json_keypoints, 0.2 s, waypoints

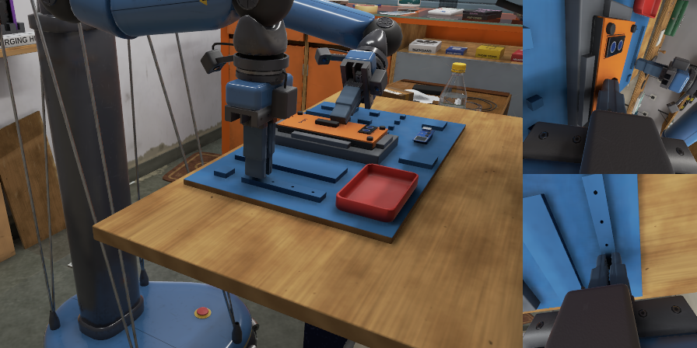R 460 -203 35, 0 0 -100, 1 -100 0, 7. L 486 28 52, 0 -87 -49, -1 -49 87, 0. Base. Camera 771 -738 296, -45 79 -40, 86 50 2
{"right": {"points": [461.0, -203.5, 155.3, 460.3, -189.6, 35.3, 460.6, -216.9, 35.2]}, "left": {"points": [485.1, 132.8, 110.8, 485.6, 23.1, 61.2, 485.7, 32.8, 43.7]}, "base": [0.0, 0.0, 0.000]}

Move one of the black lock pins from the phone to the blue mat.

{"right": {"points": [462.6, -203.7, 151.0, 461.9, -193.6, 31.0, 462.0, -213.6, 31.0]}, "left": {"points": [484.9, 130.7, 105.4, 485.2, 21.7, 54.3, 485.2, 31.8, 36.6]}, "base": [-0.1, 0.0, 0.000]}
